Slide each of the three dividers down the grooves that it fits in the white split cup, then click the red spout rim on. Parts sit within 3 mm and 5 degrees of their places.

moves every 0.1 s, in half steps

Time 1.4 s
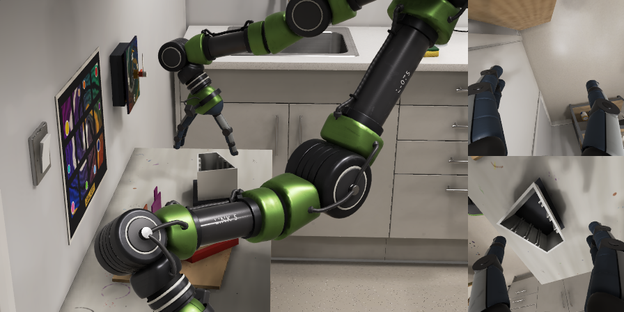C523 R486676695500600500408500539126t500425646i512574647m488574647e547589678 L483676460500600500592500461126t500575645i512426647m488426647e537620517

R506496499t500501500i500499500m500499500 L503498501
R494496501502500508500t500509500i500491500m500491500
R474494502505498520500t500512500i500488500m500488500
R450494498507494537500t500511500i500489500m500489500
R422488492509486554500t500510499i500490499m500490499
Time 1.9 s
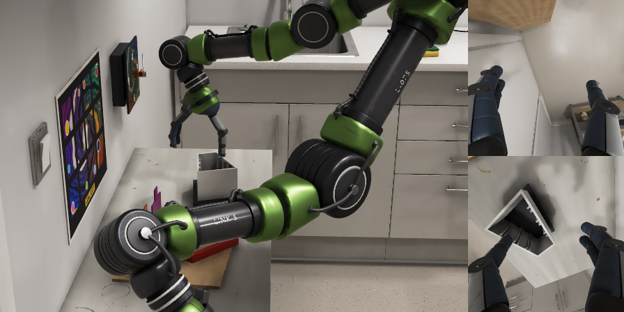C523 R479675695487599503408487537106t500438646i512561647m488561647e550595677 L483676460500600500592500461126t500575645i512426647m488426647e537620517

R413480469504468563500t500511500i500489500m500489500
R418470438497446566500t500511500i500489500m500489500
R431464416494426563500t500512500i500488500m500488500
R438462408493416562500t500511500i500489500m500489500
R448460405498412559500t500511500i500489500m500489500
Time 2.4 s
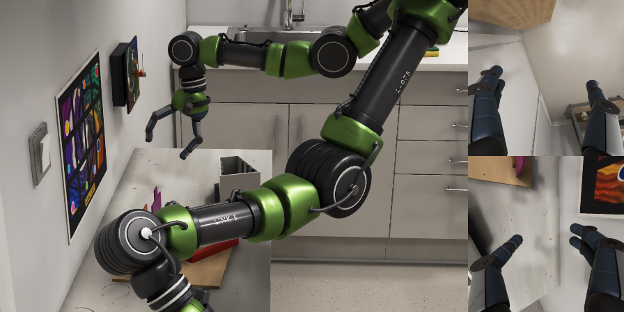C523 R461669680447583484416446498072t500455646i512544647m488544647e560610670 L483676459500600500592500461126t500575645i512426647m488426647e537620517

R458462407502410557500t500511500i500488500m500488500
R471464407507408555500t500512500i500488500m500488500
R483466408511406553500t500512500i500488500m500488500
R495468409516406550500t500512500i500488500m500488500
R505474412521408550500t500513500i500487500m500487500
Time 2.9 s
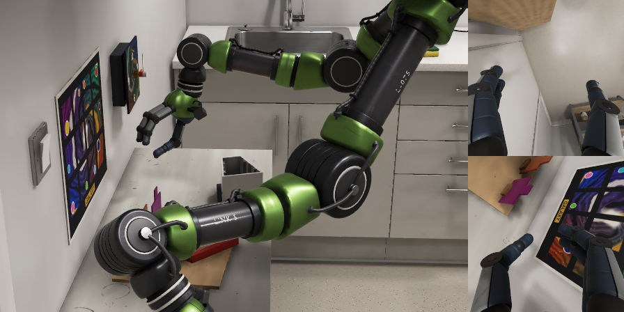C523 R456661660442564449460423449036t500473646i512526647m488526647e566617665 L483676460500600500592500461126t500575645i512426647m488426647e537620517

R514480417526408547500t500506499i500496499m500496499
R522486422530408547500t500517494i500486496m500486496
R525492429537410547500t500505499i500496499m500496499
R528500435539412547500t500515495i500488497m500488497
R530506445543414546500t500495503i500503502m500503502
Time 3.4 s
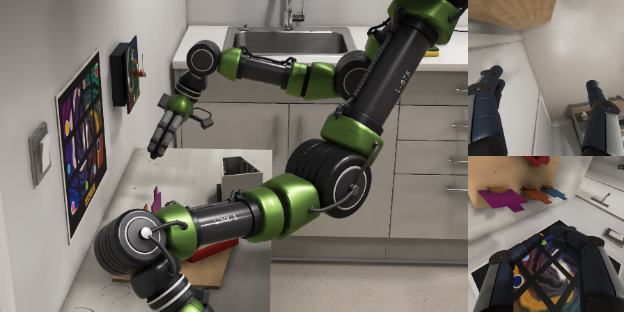C523 R460659644461562432528437428007t500489642i512514644m488514644e572622660 L483676460500600500592500461126t500575645i512426647m488426647e537620517

R531512451547416546500i500503502m500503502
R529514459552418546500
R524516463556422546500
R522518464555426544500
R525522461554432540500
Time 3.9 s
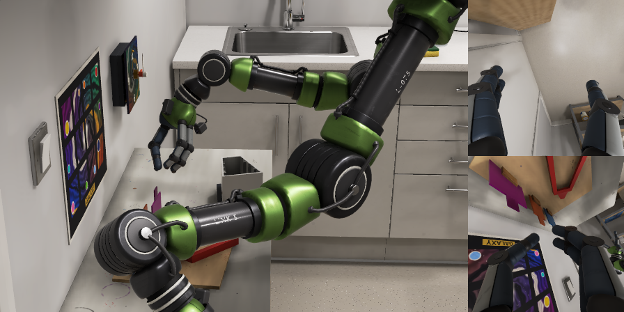C523 R465663635477577441581481444020t500481646i512518647m488518647e578627656 L483676460500600500592500461126t500575645i512426647m488426647e537620517

R528520457543444532500
R530518456529462522500
R523510466515478513500
hold
hold
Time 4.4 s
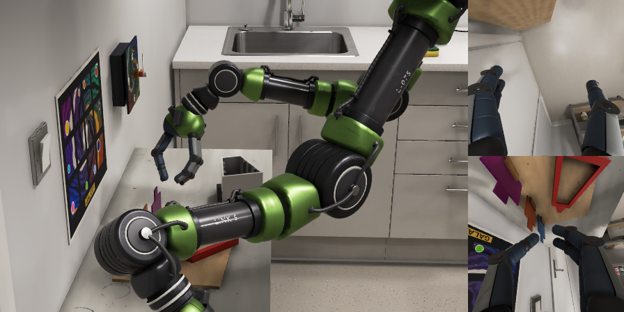C523 R470666628479584450593500462020t500481646i512518647m488518647e584630652 L483676459500600500592500461126t500575645i512426647m488426647e537620517

hold
R503500501
hold
B501499502
B504490512
B510476529
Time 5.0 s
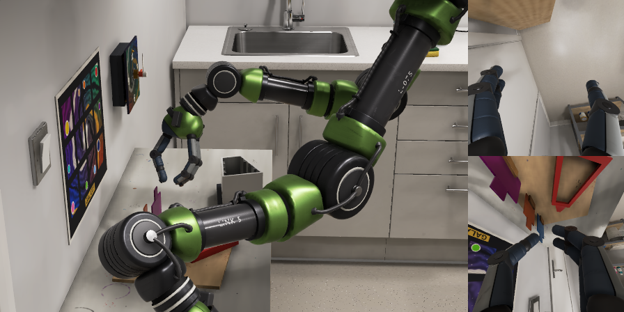C523 R469667626481584449594500465020t500481646i512518647m488518647e583630653 L487677458500600500593500463126t500575645i512426647m488426647e538620518

B517463546
B521456556
B521455557
B518461549
L502502493 B512472535
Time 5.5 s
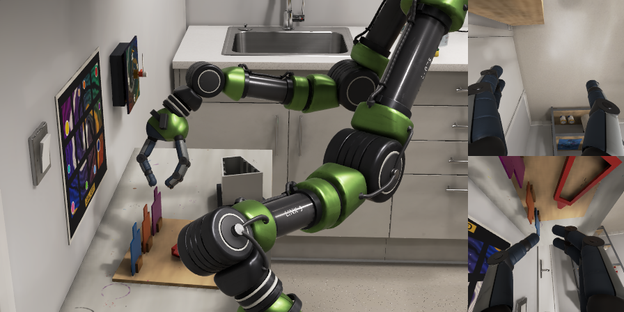C523 R463667623491583446599500483020t500481646i512518647m488518647e571630669 L513675461500600499598500482126t500575645i512426647m488426647e552620527

B506488516
hold
hold
hold
hold
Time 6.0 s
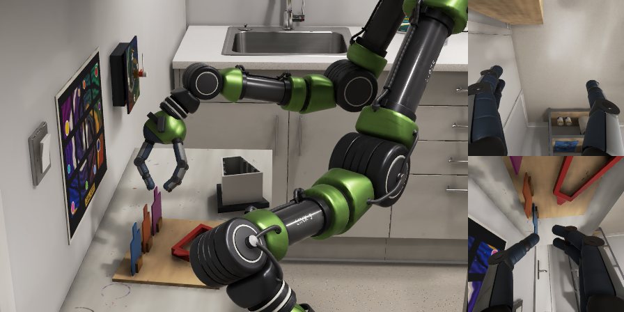C523 R463667618492584447599500485020t500481646i512518647m488518647e568630670 L516677458500600501599500483126t500575645i512426647m488426647e554620528

hold
hold
hold
hold
hold
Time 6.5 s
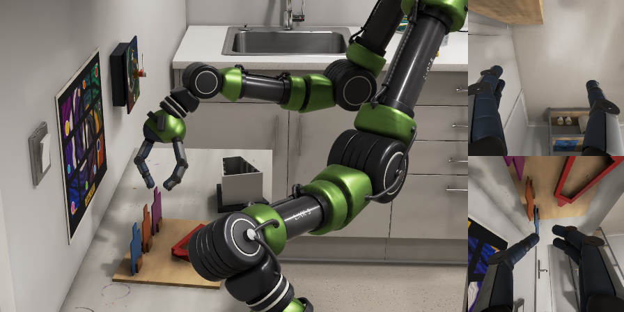C523 R463667620492584446599500485020t500481646i512518647m488518647e568630670 L515676460500600500599500483126t500575645i512426647m488426647e554620528

hold
hold
hold
R489512505
R474524504
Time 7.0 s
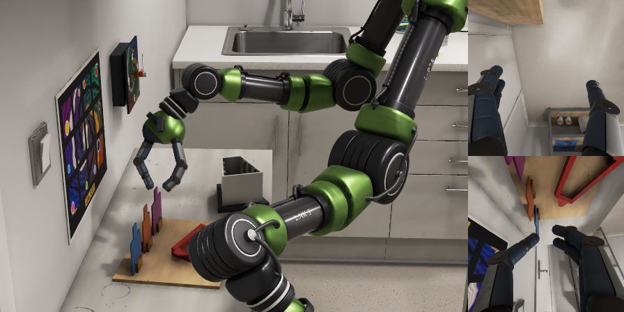C523 R462668620492584446599500485020t500481646i512518647m488518647e568630670 L515676460500600500599500483126t500575645i512426647m488426647e554620528

R462540505
R458548506
R468552505
R481548505t500504500i500497500m500497500
R493542504t500504499i500497499m500497499
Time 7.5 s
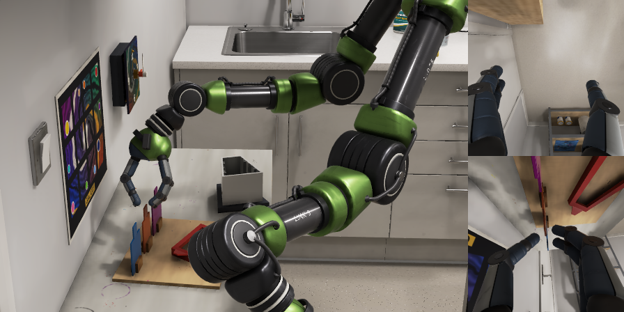C523 R455678621492584446599500485017t500482646i512517647m488517647e561626669 L515676459500600500599500483126t500575645i512426647m488426647e554620528

R501536504t500503500i500497500m500497500
R503524503t500503499i500498499m500498499
Rt500499500i500501500m500501500
Rt500499500i500499500m500499500
Rt500503501i500497501m500497501
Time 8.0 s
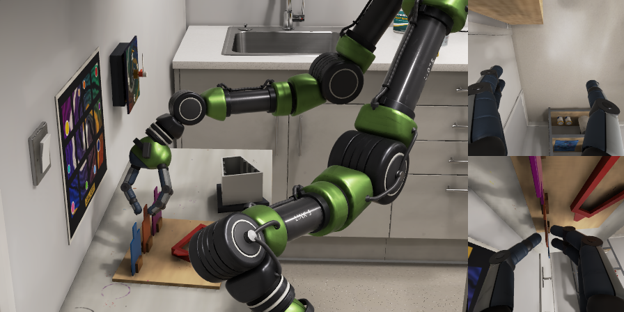C523 R455682621492584446599500485014t500484645i512515646m488515646e561625669 L515676459500600500599500483126t500575645i512426647m488426647e554620528

hold
Rt500505500i500495500m500495500
R504498501t500506500i500494500m500494500
Rt500506500i500494500m500494500
Rt500505500i500494500m500494500
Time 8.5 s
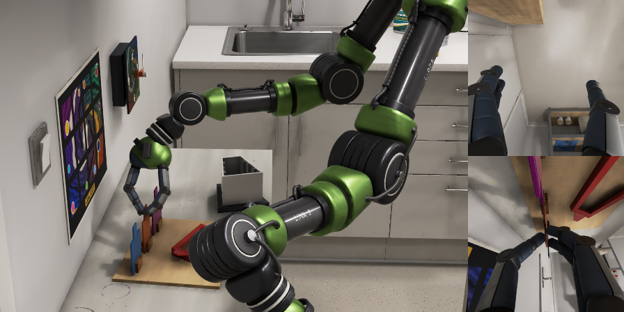C523 R455682621491584446599500485001t500491646i512509647m488509647e561625669 L515676459500600500599500483126t500575645i512426647m488426647e554620528

Rt500502499i500498499m500498499
Rt500505496i500496497m500496497
Rt500506496
Rt500507497i500495498m500495498
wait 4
R503496503
hold
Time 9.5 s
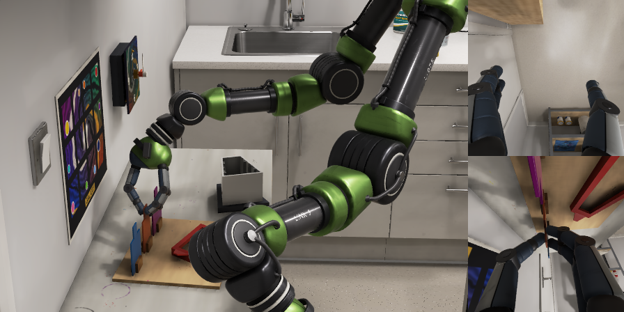C523 R455682621492584446599500485000t500492645i512508647m488508647e561625669 L515676459500600500599500483126t500575645i512426647m488426647e554620528

hold
R504496501
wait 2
R502498501
R502486501
R502464501
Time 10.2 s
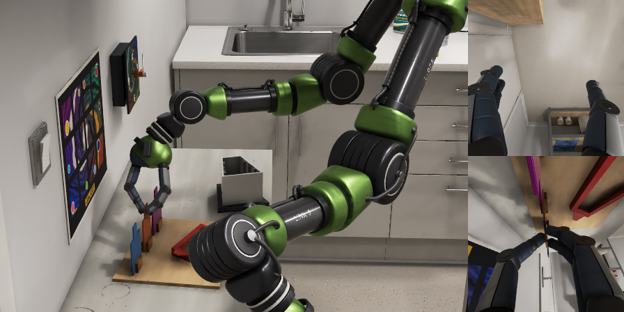C523 R455681621492584446599500485000t500492645i512508647m488508647e561626669 L515676459500600500599500483126t500575645i512426647m488426647e554620528

R502436501
R503412503500502500500
R509388512500508500500
R521370528500522498500
R544380557500538498500
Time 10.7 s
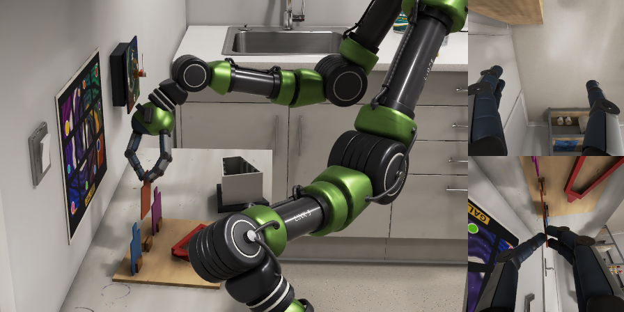C523 R456663622489584447598500480000t500492645i512508647m488508647e563627670 L515676459500600500599500483126t500575645i512426647m488426647e554620528

R568410591498554499500
R587450617497562497500
R597478633497564497500
R600496639499564496500
R600506639500562498500
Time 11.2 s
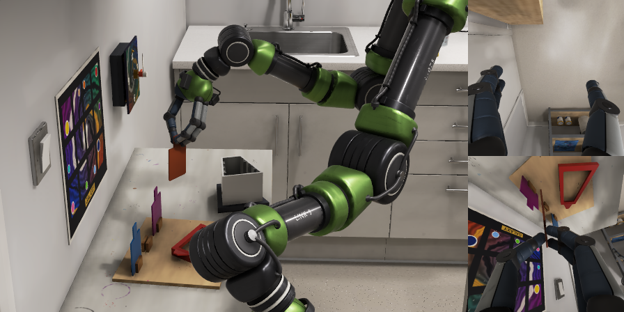C523 R474651648467583456579498438000t500492645i512508647m488508647e583636676 L515676460500600500599500483126t500575645i512426647m488426647e554620528

R598508639500562498500
R598510639500562498500
R600508639497560497500
R600510639497558497500
R597510633500552498500
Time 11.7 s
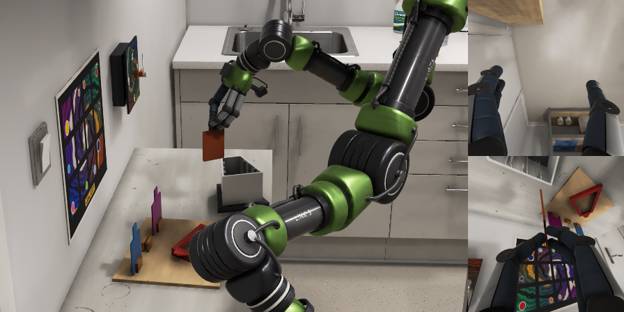C523 R494653677453583471546496411000t500492645i512508647m488508647e605640681 L515676459500600500599500483126t500575645i512426647m488426647e554620528

R588514623500542498500
R570522597500528498500
R546534565500516500500
R525534535
R512524516
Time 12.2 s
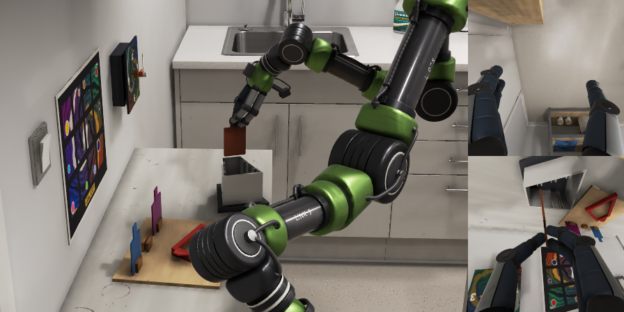C523 R505658693449583479530495405000t500492645i512508647m488508647e619640681 L515676459500600500599500483126t500575645i512426647m488426647e554620528

hold
hold
hold
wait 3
R500500502500502500500
R500502502498504500500
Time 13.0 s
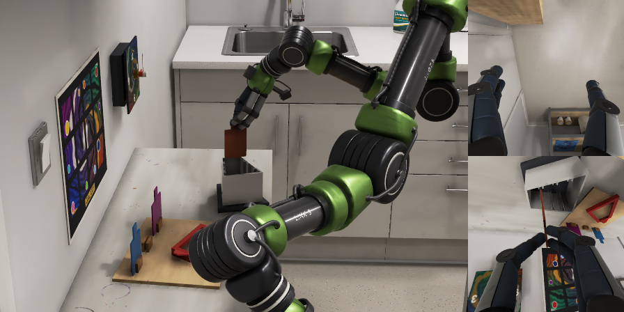C523 R505659693449584480530495405000t500492645i512508647m488508647e620640681 L515676459500600500599500483126t500575645i512426647m488426647e554620528

R500504502498506500500
R500504502496506501500
R500506502i500494498m500494498
R500506502
R500508502500502500500
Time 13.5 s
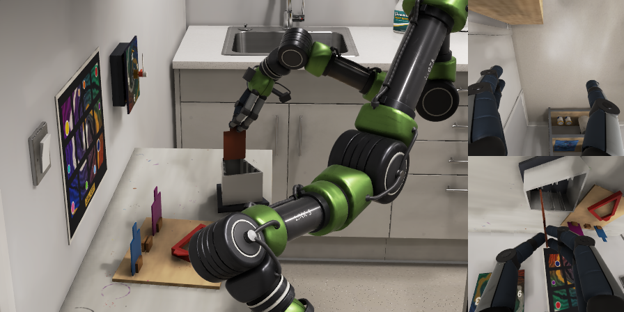C523 R504661693448583480527494404000t500492645i512508647m488508647e620640681 L515676459500600500599500483126t500575645i512426647m488426647e554620528

R502510501
R502512501
R502512501
R502512501
R502510501
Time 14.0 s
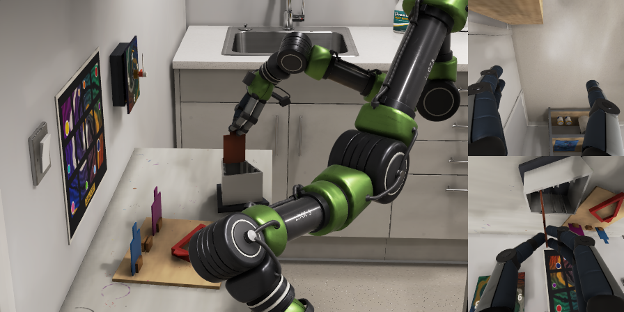C523 R504663693448583481526494404000t500492645i512508647m488508647e621640681 L515676459500600500599500483126t500575645i512426647m488426647e554620528

R502508501
hold
hold
hold
R502514501
R502532501
